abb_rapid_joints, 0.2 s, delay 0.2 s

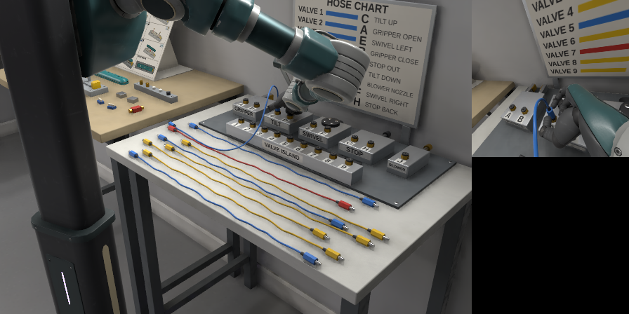R joints 39 53 -72 87 6 -7 121, 597 -159 65, 24 74 -63, 96 -29 2, 10, tips 21 31 106, 18 66 107, 6 45 63, -9 42 56, -22 42 50. Torso joints 838. Base. Camera -656 -643 600, 79 39 -46, 43 -90 -2
MoveAbsJ [39.0,53.4,-72.3,86.6,6.0,-7.4,120.8], vmax, fine, tool0;
g_MoveTo 9.7;
Set_thumb [21.2,31.0,105.9];
Set_index [17.5,66.2,107.4];
Set_middle [6.4,45.3,62.5];
Set_ring [-8.6,42.4,56.2];
Set_little [-21.6,41.5,49.7];
Set_torso [837.8];
Set_base [0.0,0.0,0.0];

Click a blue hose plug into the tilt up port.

MoveAbsJ [41.2,53.6,-76.9,86.6,-13.7,-7.5,144.0], vmax, fine, tool0;
Set_thumb [21.2,31.1,106.0];
Set_index [17.4,66.2,107.4];
Set_middle [6.5,45.3,62.4];
Set_ring [-9.4,42.4,56.1];
Set_little [-21.8,41.4,49.1];
Set_base [0.0,0.1,0.0];
